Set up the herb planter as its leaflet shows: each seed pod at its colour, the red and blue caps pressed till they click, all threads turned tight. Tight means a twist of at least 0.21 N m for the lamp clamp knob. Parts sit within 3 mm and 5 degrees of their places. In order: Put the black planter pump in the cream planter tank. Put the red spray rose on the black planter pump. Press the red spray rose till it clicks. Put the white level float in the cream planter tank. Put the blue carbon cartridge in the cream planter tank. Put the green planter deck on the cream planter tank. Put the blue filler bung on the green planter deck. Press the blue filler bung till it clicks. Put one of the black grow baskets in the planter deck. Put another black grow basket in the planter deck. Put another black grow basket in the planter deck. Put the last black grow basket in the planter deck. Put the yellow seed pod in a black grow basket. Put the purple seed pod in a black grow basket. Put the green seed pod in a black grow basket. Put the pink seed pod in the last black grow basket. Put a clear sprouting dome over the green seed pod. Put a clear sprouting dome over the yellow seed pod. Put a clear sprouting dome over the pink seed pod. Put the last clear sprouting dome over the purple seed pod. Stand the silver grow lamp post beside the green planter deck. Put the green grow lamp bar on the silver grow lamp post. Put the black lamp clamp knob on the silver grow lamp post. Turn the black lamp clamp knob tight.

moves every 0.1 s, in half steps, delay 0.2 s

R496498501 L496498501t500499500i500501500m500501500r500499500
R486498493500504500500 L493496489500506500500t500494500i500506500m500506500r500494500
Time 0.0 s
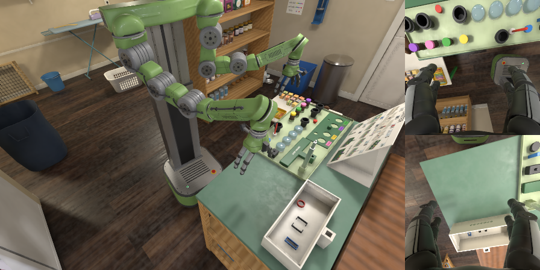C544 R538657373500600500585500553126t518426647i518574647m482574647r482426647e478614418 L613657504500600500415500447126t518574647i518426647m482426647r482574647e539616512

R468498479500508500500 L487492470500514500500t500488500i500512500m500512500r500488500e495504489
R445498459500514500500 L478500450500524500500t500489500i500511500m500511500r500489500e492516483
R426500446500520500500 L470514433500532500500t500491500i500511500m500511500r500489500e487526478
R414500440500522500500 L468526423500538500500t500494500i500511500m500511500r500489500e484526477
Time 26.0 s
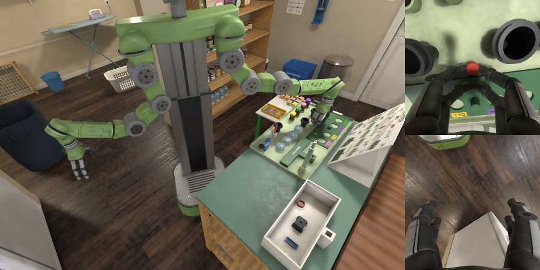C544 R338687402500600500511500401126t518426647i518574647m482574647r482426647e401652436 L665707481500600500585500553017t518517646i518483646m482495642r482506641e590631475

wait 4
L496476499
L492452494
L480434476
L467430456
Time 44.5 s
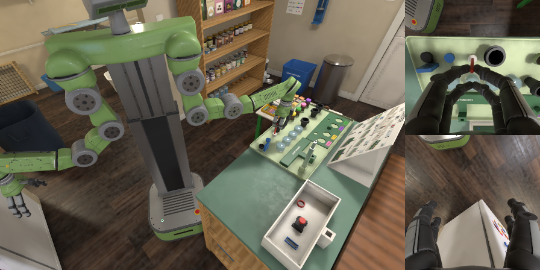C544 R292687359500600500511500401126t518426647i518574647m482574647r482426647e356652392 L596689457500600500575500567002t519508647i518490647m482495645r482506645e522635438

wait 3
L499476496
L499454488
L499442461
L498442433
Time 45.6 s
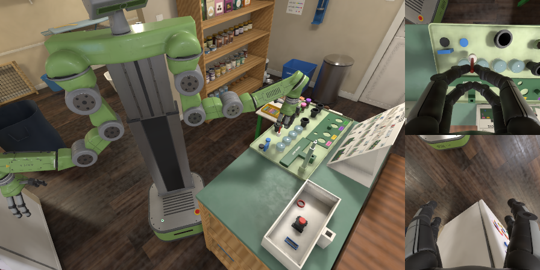C544 R292687359500600500511500401126t518426647i518574647m482574647r482426647e356652392 L595673438500600501575499567002t519508647i518490647m482495645r482506645e521629430

L498468394
L498468396
L498468396498500500500
L498468396
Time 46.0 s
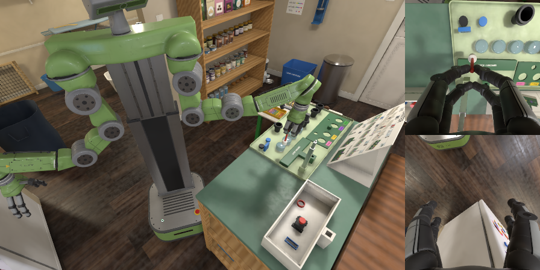C544 R292687359500600500511500401126t518426647i518574647m482574647r482426647e356652392 L595666412500600501575499567002t519508647i518490647m482495645r482506645e522625422

L498468396
L498470396
L498472394
L498476396
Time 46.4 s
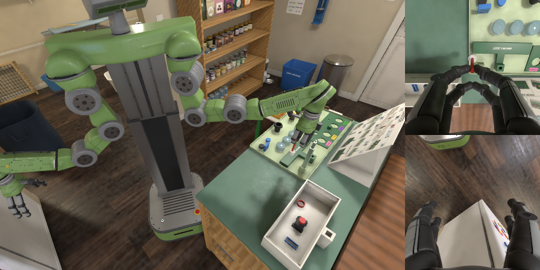C544 R292687359500600500511500401126t518426647i518574647m482574647r482426647e356652392 L595659389500600501574500567002t519508647i518490647m482495645r482506645e525621412

L498480394
L498486394
L498500396
L499518400
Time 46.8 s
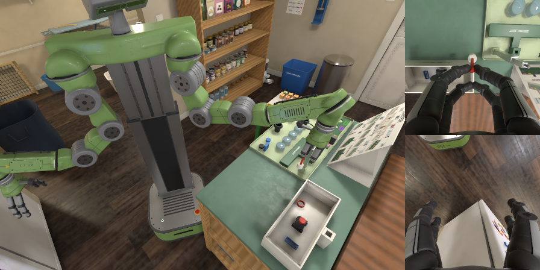C544 R292687359500600500511500401126t518426647i518574647m482574647r482426647e355652392 L594656368499600501574500567002t519508647i518490647m482495645r482506645e529617400

L499550418
L498576439
L498590464
L500588484
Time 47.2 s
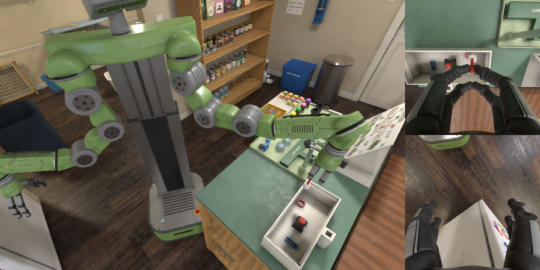C544 R292687359500600500511500401126t518426647i518574647m482574647r482426647e356652392 L594666349499600501575500567002t519508647i518490647m482495645r482506645e533623390

L501570498
L500546502
L499524504
hold
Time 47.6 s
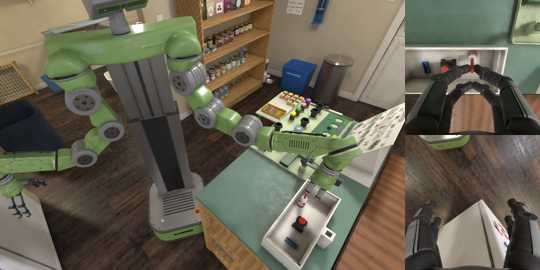C544 R292687359500600500511500401126t518426647i518574647m482574647r482426647e356652392 L594682347499600500575500567002t519508647i518490647m482495645r482506645e532631389

hold
hold
hold
hold
hold
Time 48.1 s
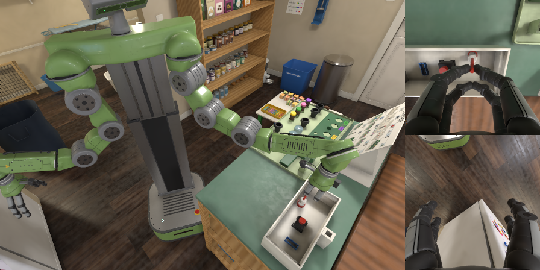C544 R292687359500600500511500401126t518426647i518574647m482574647r482426647e356652392 L594682347500600500575500567002t519508647i518490647m482495645r482506645e531632390

hold
hold
L499498502
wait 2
L499506504
L497516505
L497520503
L499518502
L500518502
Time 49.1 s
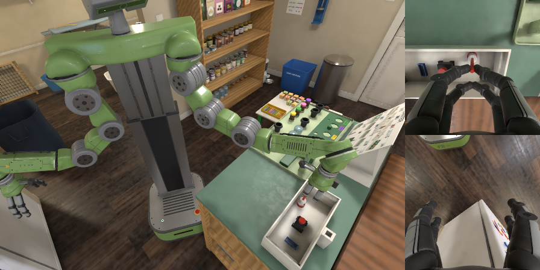C544 R292687359500600500511500401126t518426647i518574647m482574647r482426647e356652392 L594685347500600500574500567002t519508647i518490647m482495645r482506645e531634390

L499516502
L498508500
hold
L499500502
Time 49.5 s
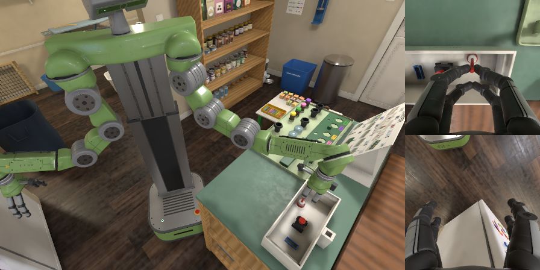C544 R292687359500600500511500401126t518426647i518574647m482574647r482426647e356652392 L594688347500600500575500567002t519508647i518490647m482495645r482506645e531635390

hold
hold
hold
Lt500493497i500511496m500509496r500491496
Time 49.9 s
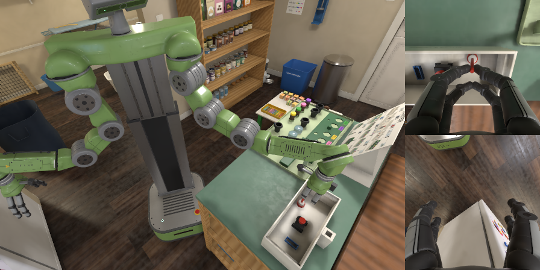C544 R292687359500600500511500401126t518426647i518574647m482574647r482426647e356652392 L594688347500600500575500567002t519508647i518490646m482495645r482506645e531635390

L500498502t500500501i500501500m500501500r500499500
Lt500501500i500499500m500499500r500501500
Lt500501500i500499500m500499500r500501500
Lt500502499i500498499m500498499r500502499
Lt500503499i500498499m500498499r500502499
Lt500508499i500492499m500490500r500509500
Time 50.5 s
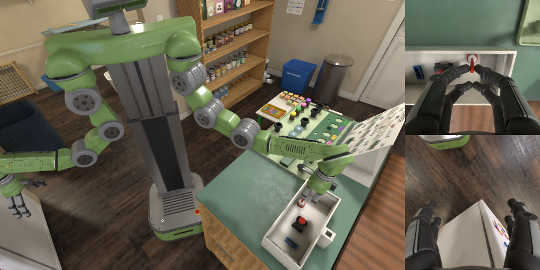C544 R292687359500600500511500401126t518426647i518574647m482574647r482426647e356652392 L594688347500600500575500567007t519510647i518487647m482493646r482508646e531635390

Lt500508500i500493500m500489501r500509501
Li500496500r500508501
hold
L498494500t500502500i500498500m500496500r500504500
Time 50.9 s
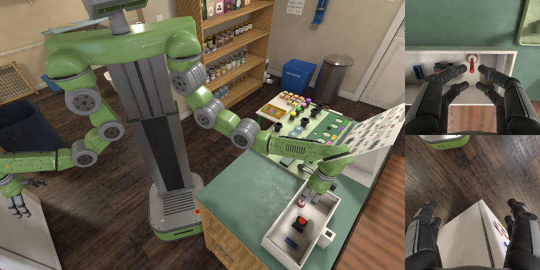C544 R292687359500600500511500401126t518426647i518574647m482574647r482426647e356652392 L594688347500600500575500567022t519519646i518481646m482483646r482517646e531635390

L498476500r500503500
L497458505500502500500
L495448524500514500500
L492448545500526500500
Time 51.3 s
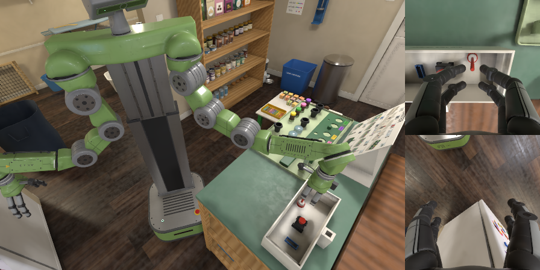C544 R292687359500600500511500401126t518426647i518574647m482574647r482426647e356652392 L594684347500600500575500566025t519520646i518479646m482480646r482521646e531633390

L487464565500532500500
L483484578500534500500
L485500584500536502500
L485506584502536501500
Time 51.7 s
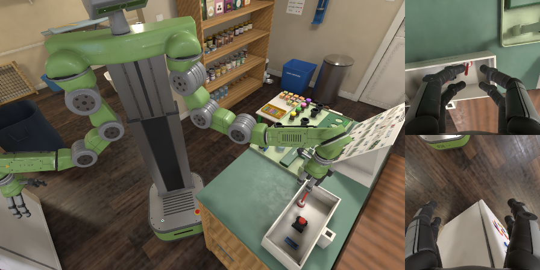C544 R292687359500600500511500401126t518426647i518574647m482574647r482426647e356652392 L591676362501600499589500545026t519521646i518479646m482479646r482521646e527634398

L484508582502536501500
L484510582502536501500
L485510584500538502500
L485508584500538500500
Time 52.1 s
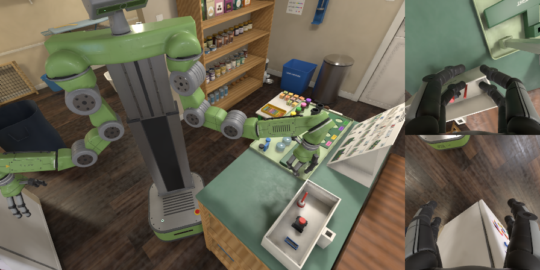C544 R292687359500600500511500401126t518426647i518574647m482574647r482426647e356652392 L588678378500600500597500523026t519521646i518479646m482479646r482521646e520636408

L485508584502536500500
L485510584502534501500
L484510582502536501500
L484510582500536500500
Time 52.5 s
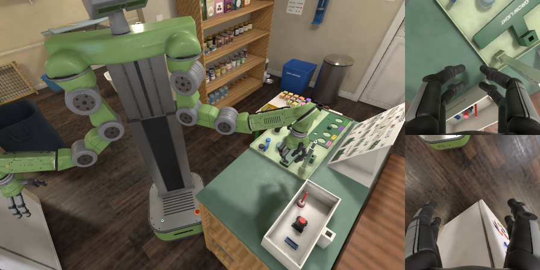C544 R292687359500600500511500401126t518426647i518574647m482574647r482426647e356652392 L585680396500600499600500496026t519521646i518479646m482479646r482521646e513637416

L484508582500536500500
L484508582502536500500
L484510582502536501500
L484510582502536501500
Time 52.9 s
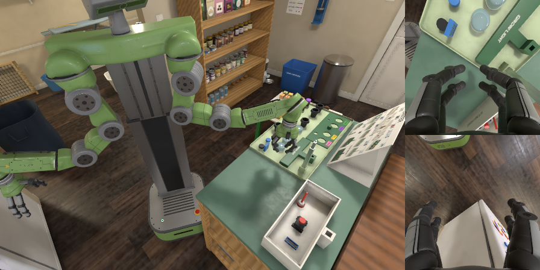C544 R292687359500600500511500401126t518426647i518574647m482574647r482426647e356652392 L581682415501600499594499465026t519521646i518479646m482479646r482521646e507637423

L486514581502536500500
L485522577500534500500e486512520
L487532567500532500500e489520515
L490542554502530500500
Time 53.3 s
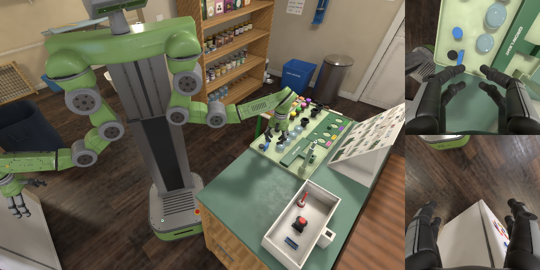C544 R292687359500600500511500401126t518426647i518574647m482574647r482426647e355652392 L578685431500600499583499444026t519521646i518479646m482479646r482521646e503638427

L495544532502520500500
L498536511502510500500
L500520502
hold
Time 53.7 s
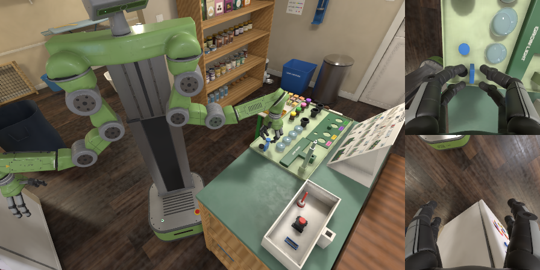C544 R292687359500600500511500401126t518426647i518574647m482574647r482426647e355652392 L577694438500600500573500432026t519521646i518479646m482479646r482521646e501642429

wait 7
L500500500
hold
hold
L500508500
L498516500
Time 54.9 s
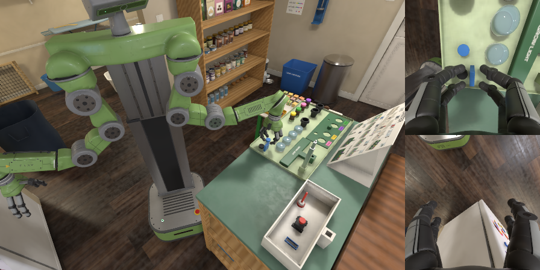C544 R292687359500600500511500401126t518426647i518574647m482574647r482426647e355652392 L577695438501600500573500432026t519521646i518479646m482479646r482521646e501642429

L498524500
L500528500
L500524500
L500520500
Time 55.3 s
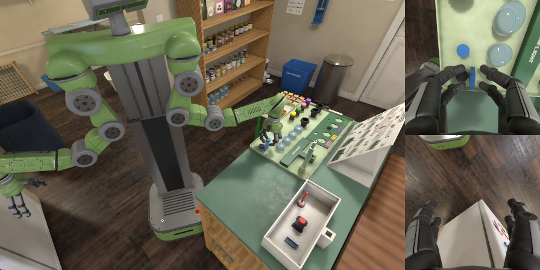C544 R292687359500600500511500401126t518426647i518574647m482574647r482426647e355652392 L577700438500600500573500432026t519521646i518479646m482479646r482521646e501644429

L500512500
hold
hold
hold
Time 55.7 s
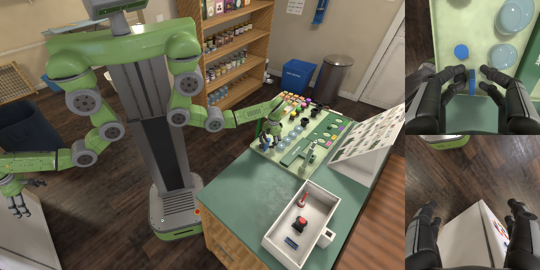C544 R292687359500600500511500401126t518426647i518574647m482574647r482426647e355652392 L577702438500600500573500432026t519521646i518479646m482479646r482521646e500646429

hold
Lt500495500i500504500m500504500r500496500
hold
Lt500495500i500504500m500504500r500496500
Lt500495500i500504500m500504500r500495500
Lt500495500i500504500m500504500
Lt500495500i500504500m500504500r500495500
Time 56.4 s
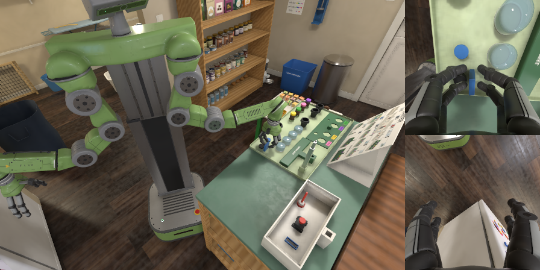C544 R292687359500600500511500401126t518426647i518574647m482574647r482426647e355652392 L577702438500600500573500432015t519514647i518483646m482484646r482516646e500646429

Lt500495500i500504500m500504500r500495500
Lt500495500i500504500m500504500r500495500
Lt500495500i500504500m500499500r500501500
Li500504500r500501500
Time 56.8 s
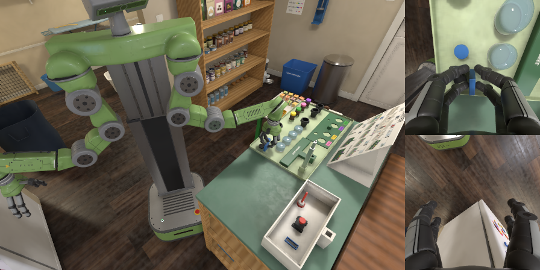C544 R292687359500600500511500401126t518426647i518574647m482574647r482426647e355652392 L577702438500600500573500432005t519508647i518487646m482487647r482512647e500646429

Li500504500
Li500505500
Li500505500
Lt500495498i500506497m500507498r500492497
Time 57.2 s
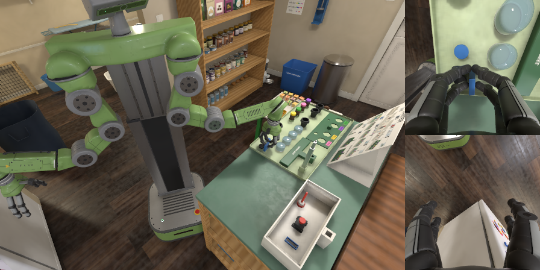C544 R292687359500600500511500401126t518426647i518574647m482574647r482426647e355652392 L577702438500600500573500432000t519505647i518492647m482485647r482513647e500646429

Li500505497m500506498r500493498
Lr500494498
hold
hold
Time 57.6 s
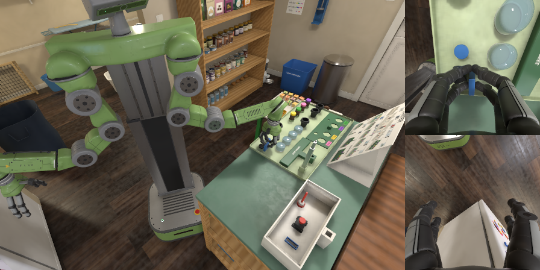C544 R292687359500600500511500401126t518426647i518574647m482574647r482426647e355652392 L577702438500600500573500432000t519504647i518492647m482487646r482511647e500646429

L500478498500496500500
L498456490500492500500t500497498i500505498
L496448464500484500500i500504498
L493450436499474502500
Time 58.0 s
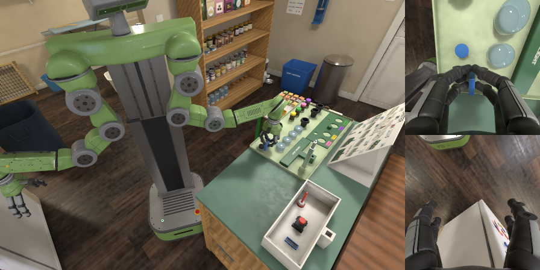C544 R292687359500600500511500401126t518426647i518574647m482574647r482426647e355652392 L577698437501600500575500434000t519504646i518492647m482487646r482511647e500644428

L492458414499470502500
L491470401500468500500
L490476398500468500500
L490478398498468500500
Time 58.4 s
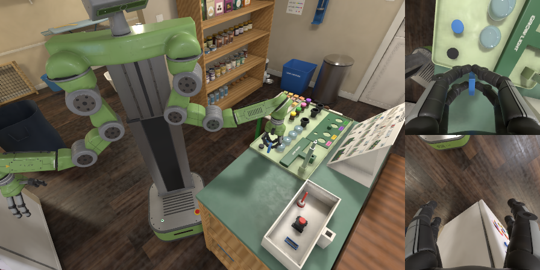C544 R292687359500600500511500401126t518426647i518574647m482574647r482426647e355652392 L575689419501600500587500452000t519504646i518492646m482487646r482511647e500642424

L491480399498466500500
L491480399498466500500t500498499
L491478399498468500500
L490478398498468500500
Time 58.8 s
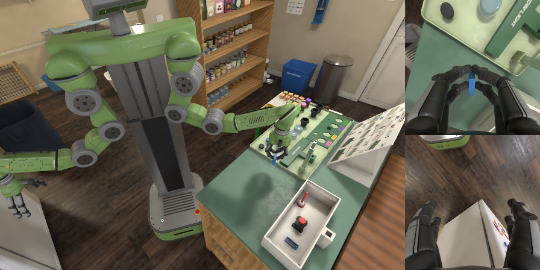C544 R292687359500600500511500401126t518426647i518574647m482574647r482426647e355652392 L573684397501600501597499475000t519504646i518492646m482487646r482511647e502642419

L490480398498468500500e522484462
L490480398498468500500e521478458
L491480399498468500500e522480456
L489484400498468500500e521482452
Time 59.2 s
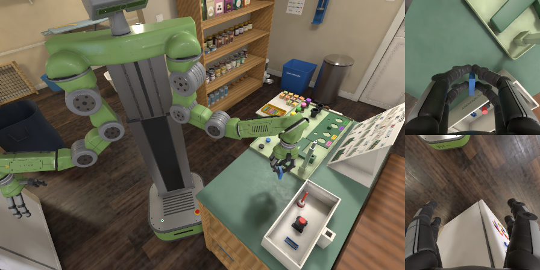C544 R292687359500600500511500401126t518426647i518574647m482574647r482426647e355652392 L571680374500600501600500499000t519505646i518492646m482487646r482511647e506639410

L490484398498468500500
L491486399498468499500
L490490398498466499500
L490496398498466499500
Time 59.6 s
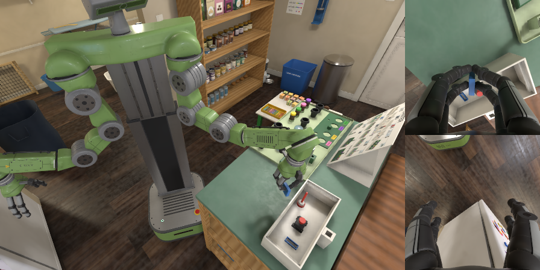C544 R292687359500600500511500401126t518426647i518574647m482574647r482426647e355652392 L568676348500600501596499527000t519505646i518492646m482487646r482511647e511635398

L491502399498468499500
L491510399498468500500
L492528405496468499500i500503498
L493548417496468499500
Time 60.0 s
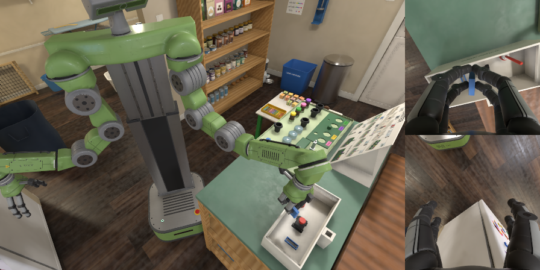C544 R292687359500600500511500401126t518426647i518574647m482574647r482426647e356652392 L566678326500600502587499550000t519505646i518492646m482487646r482511647e516634383

L495566444498470499500
L499572469498474499500
L500562490496484499500i500504499
L500542500496492499500
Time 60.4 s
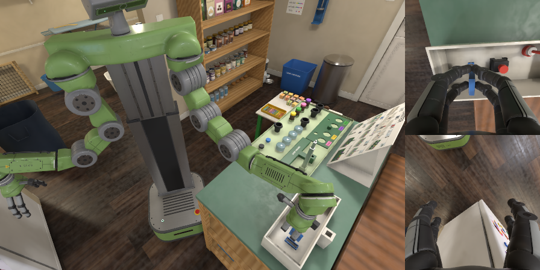C544 R292687359500600500511500401126t518426647i518574647m482574647r482426647e356652392 L565690315499600502575499566000t519505646i518491646m482487646r482511647e518636374

L501522504
hold
hold
hold
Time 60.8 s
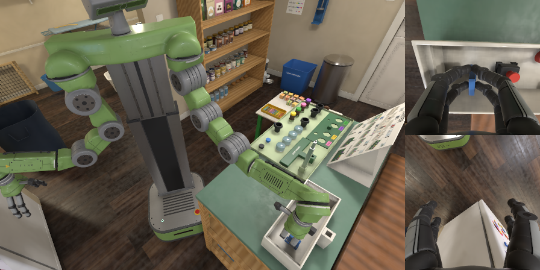C544 R292687359500600500511500401126t518426647i518574647m482574647r482426647e356652393 L565696314500600501573500568000t519505646i518492646m482487646r482511647e518638375

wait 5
L501498504
hold
hold
hold
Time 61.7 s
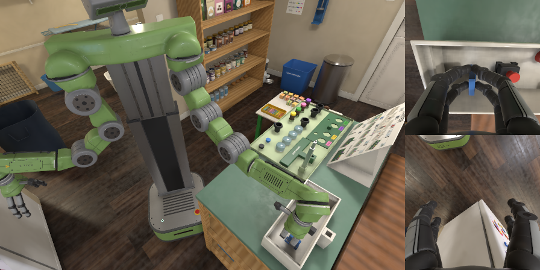C544 R292687359500600500511500401126t518426647i518574647m482574647r482426647e356652392 L565696315500600500573500568000t519505646i518492646m482487646r482511647e518638375

L500504502494500501500
L502510501488500503500
L503512503486500503500
L503510503486500503500
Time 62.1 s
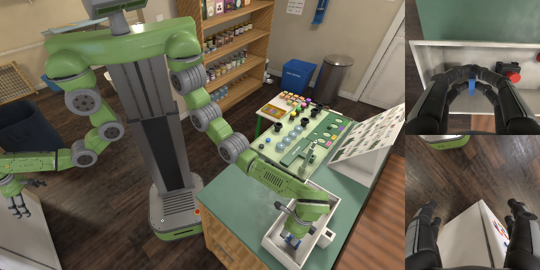C544 R292687359500600500511500401126t518426647i518574647m482574647r482426647e356652392 L565698314499600495573504568000t519505646i518492646m482487646r482511647e518640377

L500506502490500502500
hold
hold
L500498502
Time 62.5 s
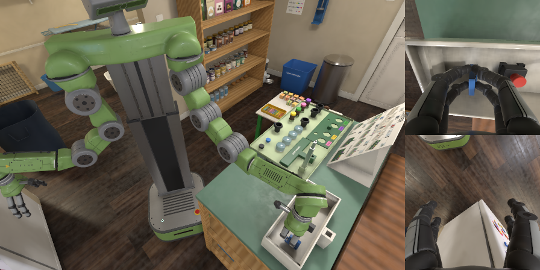C544 R292687359500600500511500401126t518426647i518574647m482574647r482426647e356652392 L565699314497599490573509568000t519505646i518492646m482487646r482511647e517643380

hold
hold
hold
hold
hold
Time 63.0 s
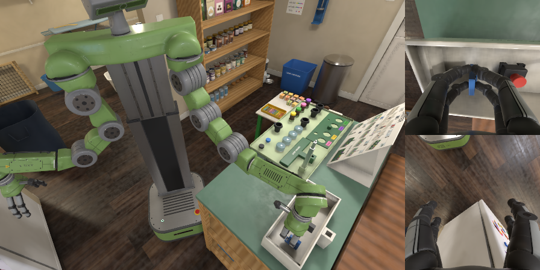C544 R292687359500600500511500401126t518426647i518574647m482574647r482426647e356652392 L565699314497599490573509568000t519505646i518492646m482487646r482511647e517643380

L499496502506500492500
L497496503511500487500
L496496501508500490500
hold
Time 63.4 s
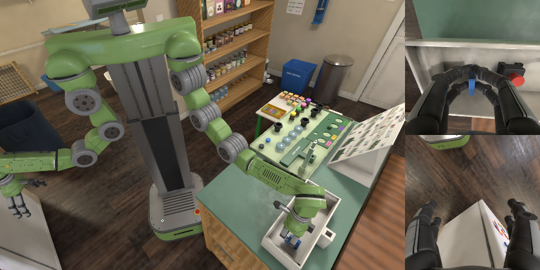C544 R292687359500600500511500401126t518426647i518574647m482574647r482426647e356652392 L565699315502600494573503568000t519505646i518492646m482487646r482511647e516643379

hold
hold
hold
L499500504495500495500
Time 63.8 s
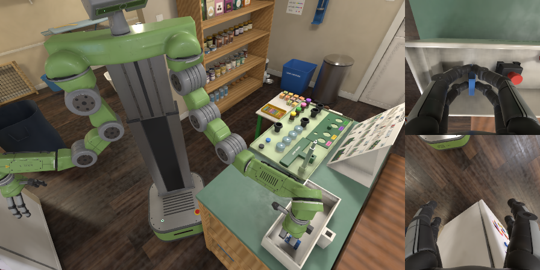C544 R292687359500600500511500401126t518426647i518574647m482574647r482426647e356652392 L565699315504600495573500568000t519505646i518492646m482487646r482511647e515643378

L499502506491500490500
L498502509489500488500
L497500507488500491500
L499506504
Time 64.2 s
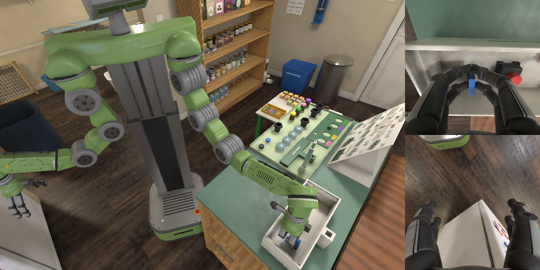C544 R292687359500600500511500401126t518426647i518574647m482574647r482426647e356652392 L565699315510599490573500568000t519505646i518492646m482487646r482511647e512647382

L500508502498500499500i500503499
L499506504
L495504505
L499502502505500505500
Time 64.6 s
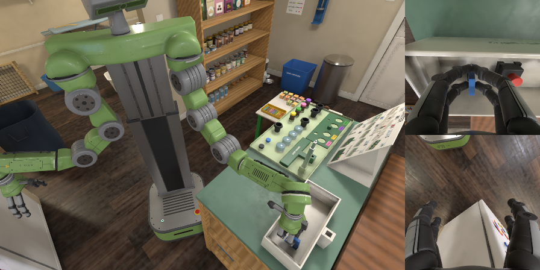C544 R292687359500600500511500401126t518426647i518574647m482574647r482426647e356652392 L565700316512598487573500568000t519505646i518492646m482487646r482511647e510650384

L504500499511500510500
L505502497512500509500
L505506497511500510500
L503508497506500507500
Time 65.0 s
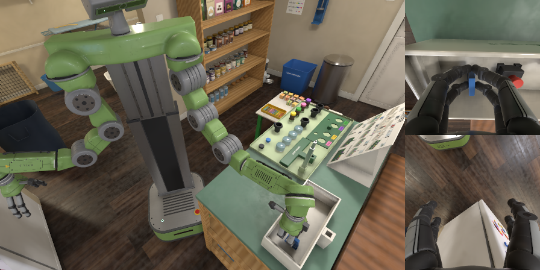C544 R292687359500600500511500401126t518426647i518574647m482574647r482426647e356652392 L565701315506600494573500568000t519505646i518491646m482487646r482511646e514646381

L502508501
hold
hold
L500500502
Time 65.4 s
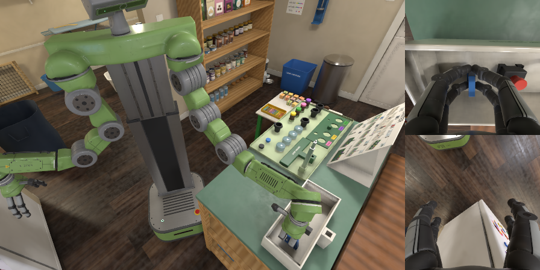C544 R292687359500600500511500401126t518426647i518574647m482574647r482426647e356652392 L565702315504600495573500568000t519505646i518491646m482487646r482511646e515644379

hold
hold
L500492502
L500486502
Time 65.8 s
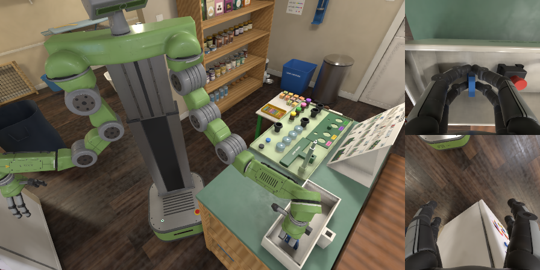C544 R292687359500600500511500401126t518426647i518574647m482574647r482426647e356652392 L565702315504600495573500568000t519505646i518491646m482487646r482511646e515644379

L500486502
hold
hold
hold
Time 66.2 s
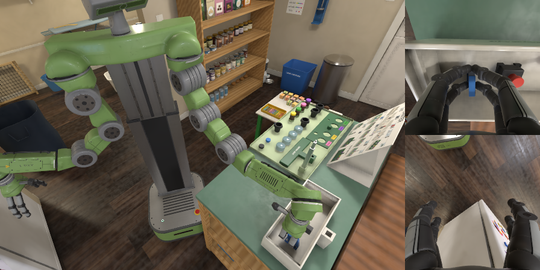C544 R292687359500600500511500401126t518426647i518574647m482574647r482426647e356652392 L566700315504600495573500568000t519505646i518491646m482487646r482511646e515643379

hold
L501502496496500491500i500504498
L502502491492500481500
L499502496493500487500
